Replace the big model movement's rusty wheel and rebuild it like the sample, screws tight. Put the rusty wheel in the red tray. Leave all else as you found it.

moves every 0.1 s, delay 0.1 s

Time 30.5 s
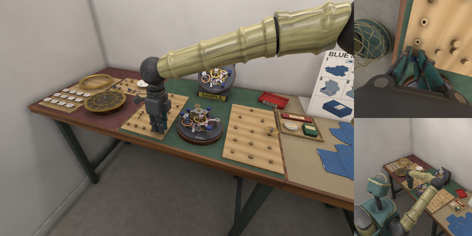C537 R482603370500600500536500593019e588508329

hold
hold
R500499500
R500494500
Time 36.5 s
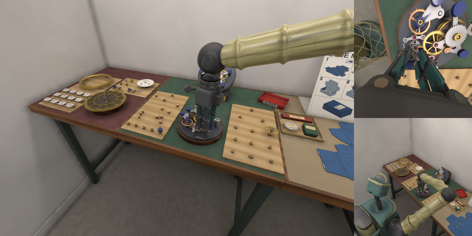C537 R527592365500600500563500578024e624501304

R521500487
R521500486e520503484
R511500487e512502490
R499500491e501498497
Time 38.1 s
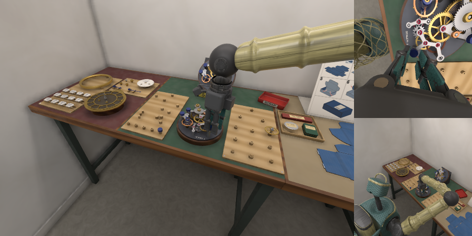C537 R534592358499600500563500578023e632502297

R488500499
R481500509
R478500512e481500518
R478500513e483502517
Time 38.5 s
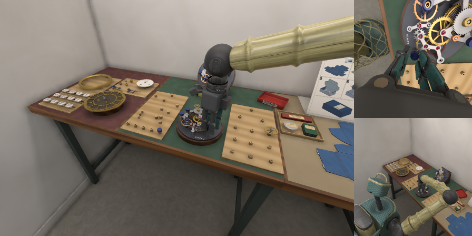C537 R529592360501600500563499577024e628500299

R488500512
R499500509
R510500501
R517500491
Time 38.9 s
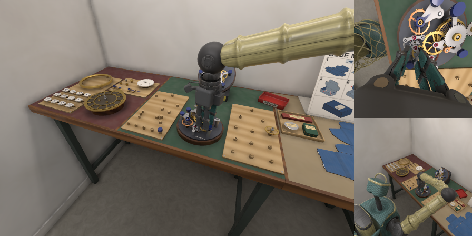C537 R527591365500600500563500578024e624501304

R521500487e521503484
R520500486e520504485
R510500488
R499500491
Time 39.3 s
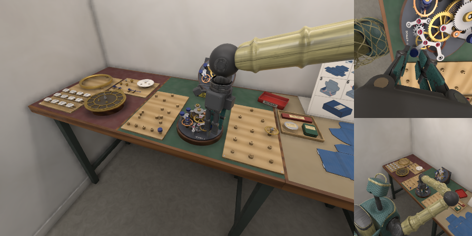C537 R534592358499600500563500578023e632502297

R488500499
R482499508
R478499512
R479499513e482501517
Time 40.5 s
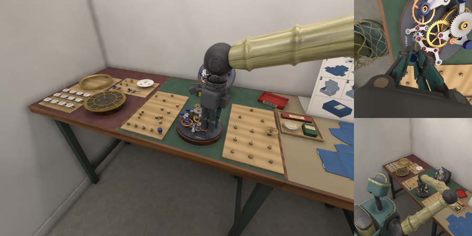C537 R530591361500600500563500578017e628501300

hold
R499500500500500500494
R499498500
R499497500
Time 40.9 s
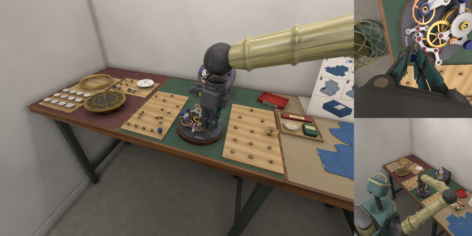C537 R530591361500600500563500578016e628501300

R499497500
hold
hold
R499491500e502500499
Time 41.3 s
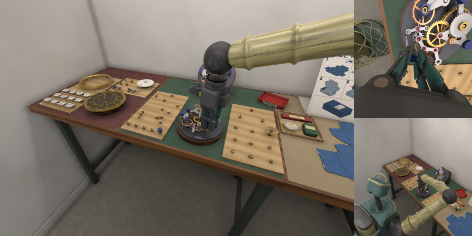C537 R530591361500600500563500578016e628500300

R496484501500499500500e499498499
R481485504500497500500e486495507
R463490508500494500500e470494519
R447495512500492499500e458494528
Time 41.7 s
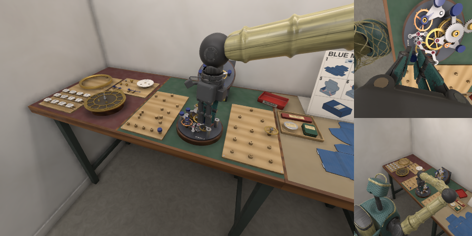C537 R521585363500600500559500581016e621499303

R439498514500491500500e451497533
R437501514500490501500e449501532
R437501514501490501500e448503530
R437503514501490501500e448506529
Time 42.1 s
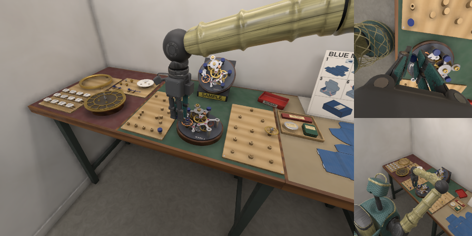C537 R495584369501600499547500588016e599498317

R440506514501490501500e449508527
R453520511500492501500e459513524
R469531507500495500500e472516519
R486530503501498501500e486514513
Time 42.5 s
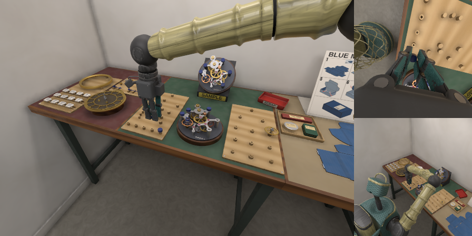C537 R474592373501600499536501593016e581504328

R496522501e496509507
R501511500
R501503499500500500500
hold
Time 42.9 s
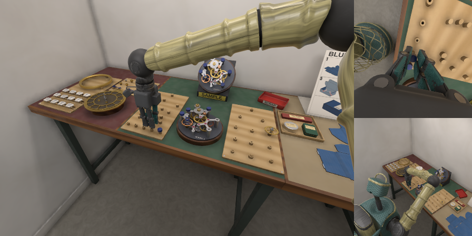C537 R473598374500600500536500593016e579506330

hold
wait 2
R501500500
hold
hold
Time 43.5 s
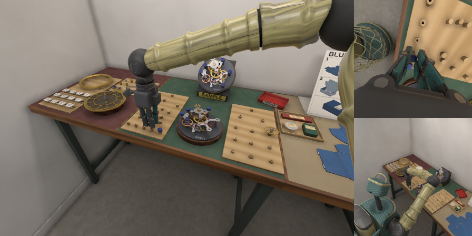C537 R473598374500600500536500593016e580506329

hold
R500501500
R500503500
R499505500
R499506500
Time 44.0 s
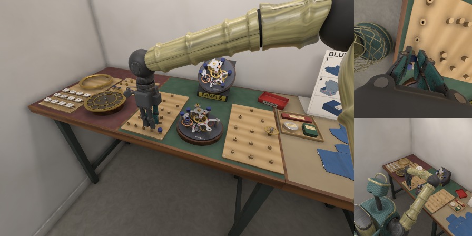C537 R473599374500600500536500593016e579506330

R500506500
R500506500
R500505500
R500505500
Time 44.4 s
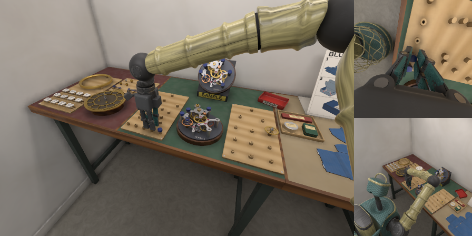C537 R473602374500600500536500593016e579507330

R500505499
hold
R500500500
hold
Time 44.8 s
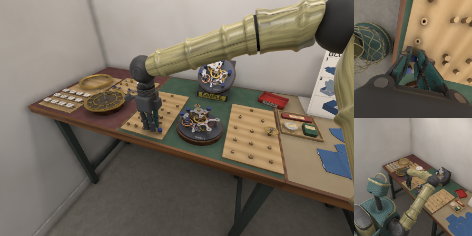C537 R473603374500600500536500593016e579507331

hold
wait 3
R500500500500500500510
R499500499500500500507
hold
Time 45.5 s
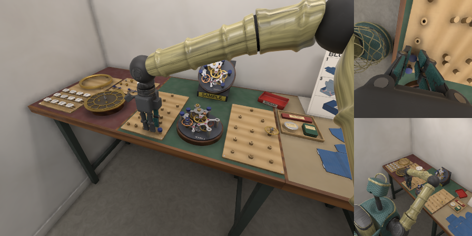C537 R473603374500600500536500593027e579507331

hold
R500499500
R500493500
R500485500
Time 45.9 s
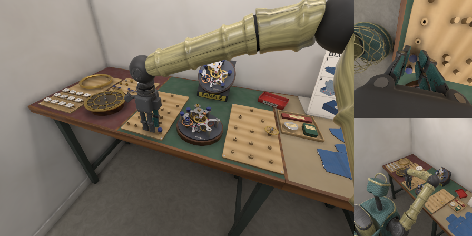C537 R473603373500600500536500593024e579507330

R501474501
R505465502500502500500e507488490
R522469507500508500500e519489487
R542480512500515500500e530490484
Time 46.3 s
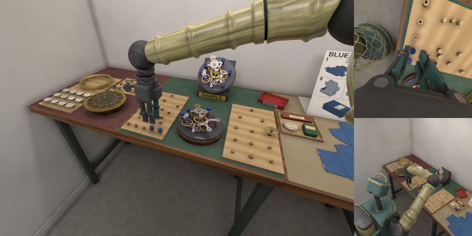C537 R478589375500600500541500591024e583502326

R554490516500519500500e536493483
R557497517500520500500e537496484
R556500518500520500500e535498484
R557499518500521499500e533499484
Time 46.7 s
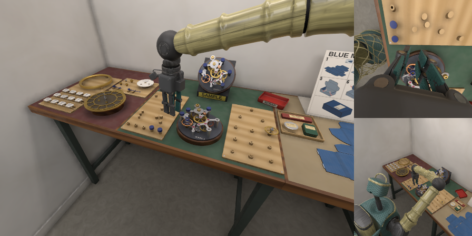C537 R501587382499600500566500575024e599500318

R557500518500521499500e531500484
R556500517500520499500e528500484
R550499515500518499500e524500486
R543499513500515499500e520500488
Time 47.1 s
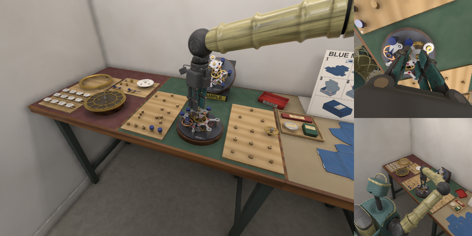C537 R523587389500600500583500555024e609500313

R530502509500511499500
R518505506500507499500
R507503503
hold
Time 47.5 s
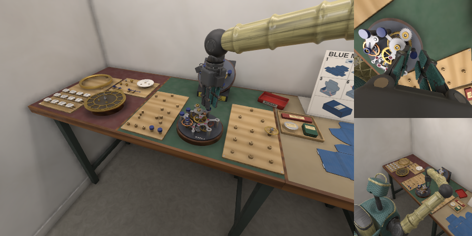C537 R535588393500600500591500542024e616500310

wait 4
R499500500
hold
hold
hold
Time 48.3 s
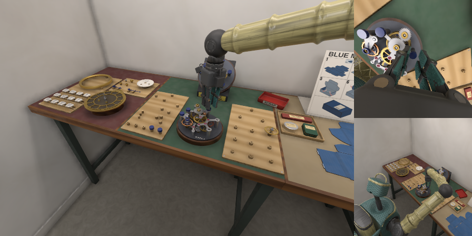C537 R534588393501600500590500543024e615500310

R500503499
R500506499500501501500
R499508500
R499507500
R499505500
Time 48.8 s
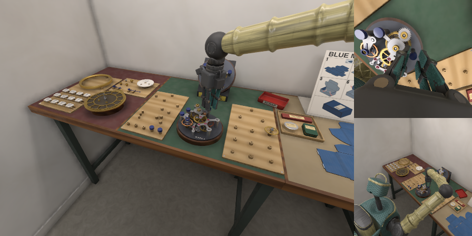C537 R534590393500600500591501542024e616501310

R500502500500500500477
hold
hold
hold
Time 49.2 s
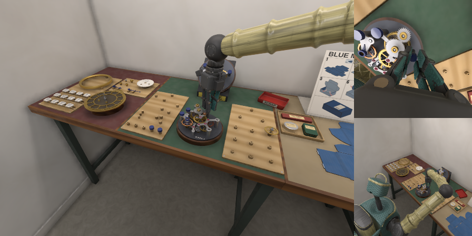C537 R534592393500600500591501542016e615501310

R499499500500496500500
R499499500500478500500e508511504
R499499500500458500500
R499499500500448500500e515522507
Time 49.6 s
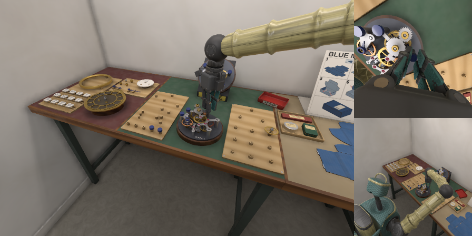C537 R535592393500600500579500561016e618505312

R499499500500450501500
R499499500500469501500
hold
hold
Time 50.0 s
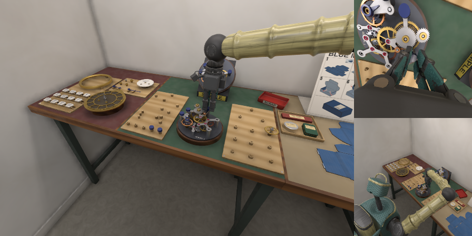C537 R534592393500600500535500594016e621510313

hold
R499499500500500500510
R499499500500500500507
hold
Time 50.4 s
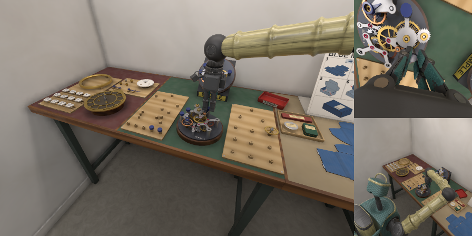C537 R534591393500600500534500594023e621510314

hold
R500501500500512500500e499498499
R500500499500534500500
R498499498500537500500e492486495
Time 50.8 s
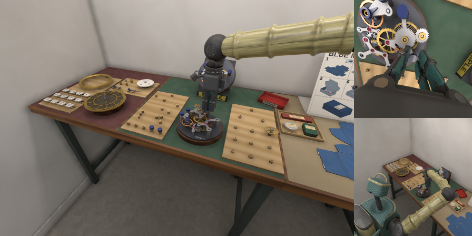C537 R534592393500600500547500589023e621510313

R495499496500520500500
R494501499
R489500505
R489500510
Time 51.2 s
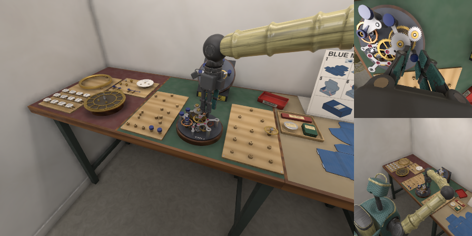C537 R532591393501600500569500572024e617506313

R496500510
R506500504
R514500494
R517500488e518501488
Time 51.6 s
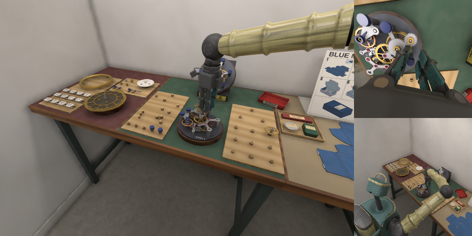C537 R534591394500600499569501573024e618506313

R518500486e519500486
R512500487e514499489
R502500489
R492500495
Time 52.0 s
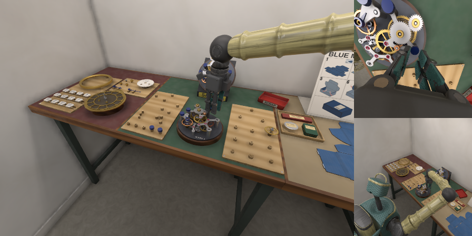C537 R538592389500600500569501573023e623506309

R486499505
R481499511
R479499513
R485500512
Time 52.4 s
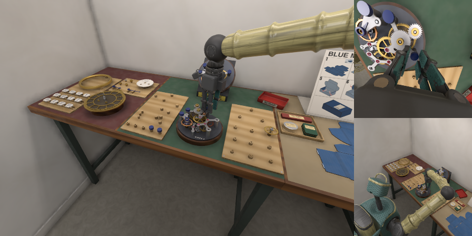C537 R533592393501600500569500572025e617505313

R496500511e497506507
R506500504e506506500
R513500494e514502492
R517500488e517500488
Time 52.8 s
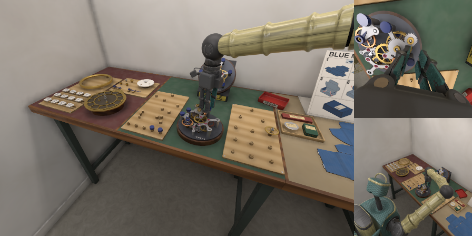C537 R534591394500600499569500573024e618507313

R518500487e518499486
R512500487
R503500489
R492500495
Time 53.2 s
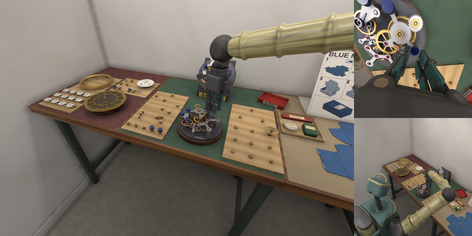C537 R538592389499600500568501573023e623506309

R485499505
R481499511
R479499513e484503514
R485500512e489505512
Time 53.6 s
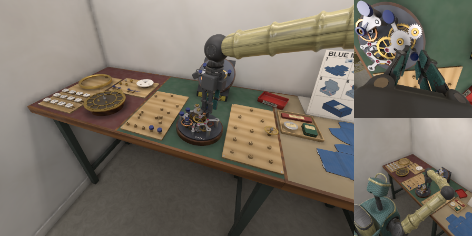C537 R534592392501600500569500573024e619505311

R496500511e496505506
R506500504e505504499
R513500494e513501492
R517500488e517499488
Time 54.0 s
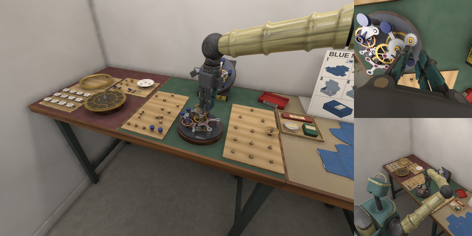C537 R533591395500600499568500573024e617507314

R519500486e518499486
R512500487
R503500489
R492500495
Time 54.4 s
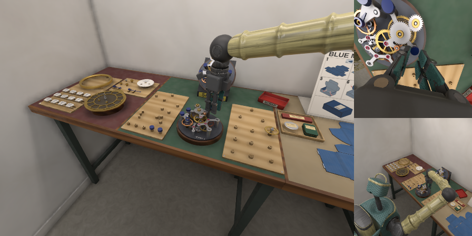C537 R538591389500600500568501573023e623506309

R485499505
R481499511
R479499513e484504515
R485499512
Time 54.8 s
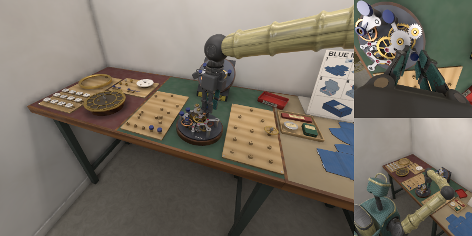C537 R533591393501600500569499573025e617506313

R496500511
R506500504
R513500494
R518500488
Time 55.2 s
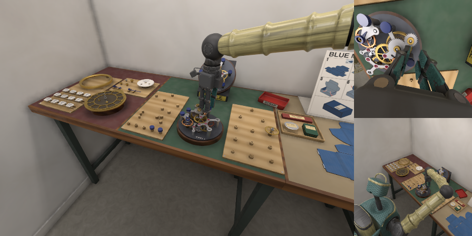C537 R534591394500600499568500573024e618506313

R519500486e519500486
R512500487e515500489
R502500489
R492500495
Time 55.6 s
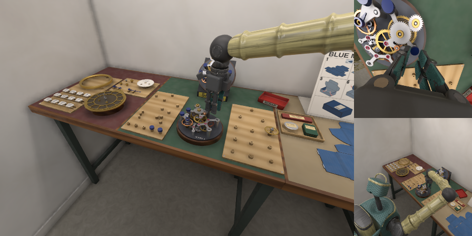C537 R538592389499600500568501573023e623506309

R485499505
R481499511
R480499513
R486499512e489505511
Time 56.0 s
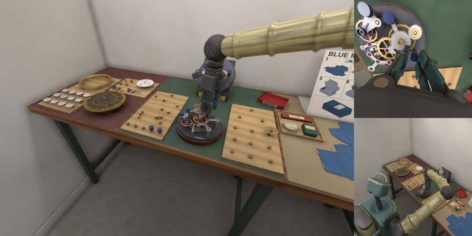C537 R533592393501600500569499573024e617505313

R497499510e498506506
R507499504e506504499
R513500494e513501492
R517500488e516499488
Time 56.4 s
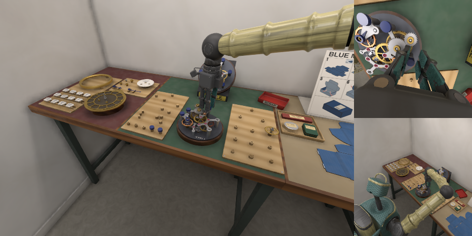C537 R534591394500600499568500573023e618507313

R518500487e518499486
R512500487
R502500489
R491500495
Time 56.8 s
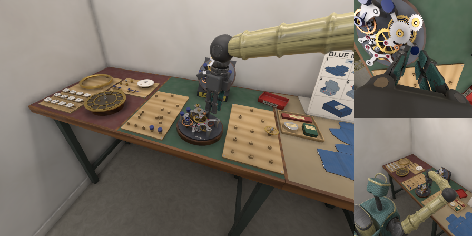C537 R539591389500600500568501573023e623506309

R485500505
R481500511
R480500513
R486500512e489505512
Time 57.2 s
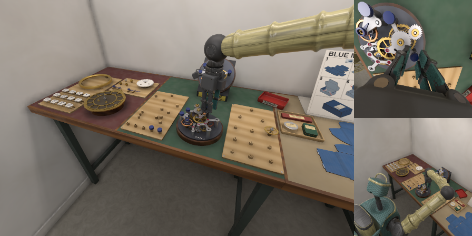C537 R533591392501600500569500573024e619505311

R497500510e498506507
R506499504e505504500
R510500494e511501493
R509500491
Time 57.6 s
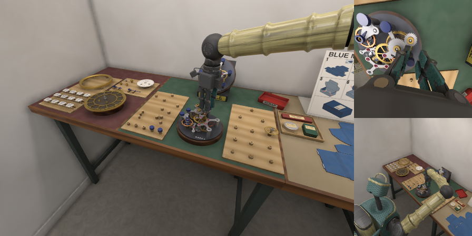C537 R534591395500600500568500573023e618507313

R504500494
R498499497500500500489
hold
hold
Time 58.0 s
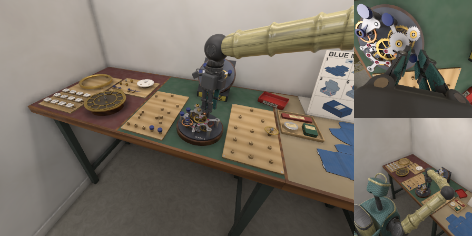C537 R534591393500600500568500573017e619506312

hold
hold
R500497499500500500494
R500496499
hold
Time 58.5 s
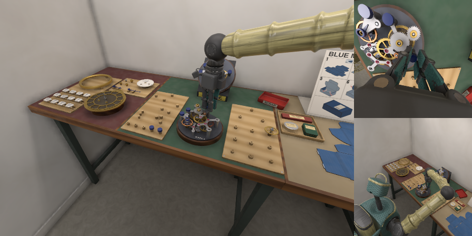C537 R534591393500600500568500573017e619506312

hold
R499500500
hold
R499496500
R499490500
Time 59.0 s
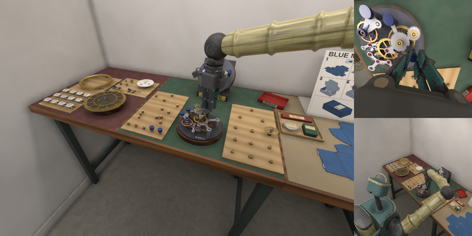C537 R534590393500600500568500573017e619506312

R492486498500499500500
R480486495500497500500e490495503
R465490493500495500500e482495508
R453496491500493500500e473495513
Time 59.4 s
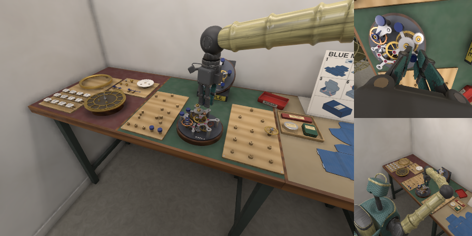C537 R528585391500600500566500575017e617504312

R446500489500491500500e467495515
R444500488500491500500e465496515
R444500487500491500500e464497515
R444500487500491501500e464498515
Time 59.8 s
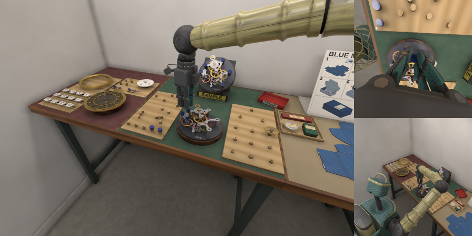C537 R505584386501600500556500583016e603501318

R444500488500491501500e462499514
R444500488500492500500e460500513
R445503488500492500500e460502513
R446507488500492501500e461504513
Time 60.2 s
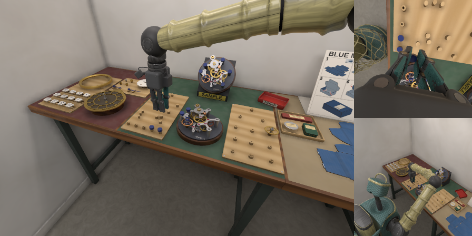C537 R481584381501600500545500589016e585500324

R457516490500493501500e468507512
R473526494501495501500e479511511
R487529497e489511510
R496523499e496509507
